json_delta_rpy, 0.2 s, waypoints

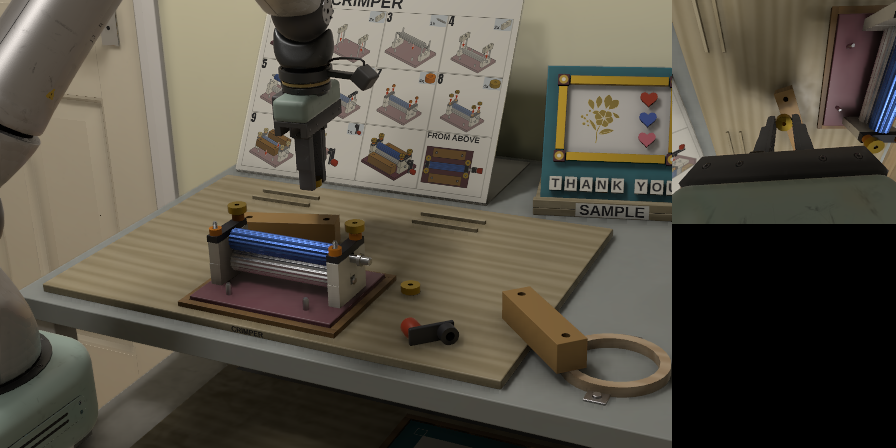R 551 -120 104, 1 0 -100, -100 -8 -1, 22. Camera -659 -831 611, 81 45 -38, 47 -88 -5

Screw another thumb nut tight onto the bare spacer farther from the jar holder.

{"arm": {"position": {"x": -54.1, "y": 16.4, "z": 20.0}, "rotation": {"roll": 0.2, "pitch": 0.5, "yaw": 22.5}, "grip": 0.16}}
